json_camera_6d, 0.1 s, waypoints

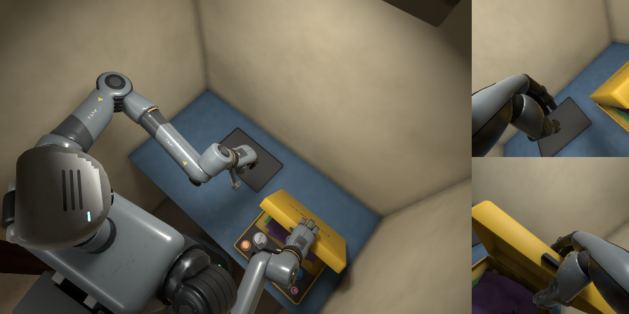R 214 267 960, 17 22 96, 62 -78 7, 69, tips 17 4 124, 27 89 124, 6 89 124, -16 90 121. L 36 39 971, 0 42 91, -77 58 -27, 18, tips 17 -29 123, 25 -64 125, 6 -64 125, -13 -40 67. Camera 1261, 0 -42 -91
{"right": {"position": [0.214, 0.267, 0.960], "rotation": [-0.762, -0.587, 0.272, 0.624, -0.779, 0.066], "gripper": 0.069, "thumb": [0.017, 0.004, 0.124], "index": [0.027, 0.089, 0.124], "middle": [0.006, 0.089, 0.124], "ring": [-0.016, 0.090, 0.121]}, "left": {"position": [0.036, 0.039, 0.971], "rotation": [0.634, 0.701, -0.326, -0.773, 0.575, -0.267], "gripper": 0.018, "thumb": [0.017, -0.029, 0.123], "index": [0.025, -0.064, 0.125], "middle": [0.006, -0.064, 0.125], "ring": [-0.013, -0.040, 0.067]}}

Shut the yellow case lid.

{"right": {"position": [0.205, 0.280, 0.966], "rotation": [-0.756, -0.594, 0.273, 0.635, -0.767, 0.090], "gripper": 0.069, "thumb": [0.017, 0.004, 0.124], "index": [0.028, 0.088, 0.124], "middle": [0.006, 0.088, 0.124], "ring": [-0.017, 0.090, 0.121]}, "left": {"position": [0.036, 0.039, 0.971], "rotation": [0.634, 0.701, -0.326, -0.773, 0.575, -0.267], "gripper": 0.019, "thumb": [0.017, -0.029, 0.123], "index": [0.025, -0.064, 0.125], "middle": [0.006, -0.064, 0.124], "ring": [-0.013, -0.040, 0.067]}}
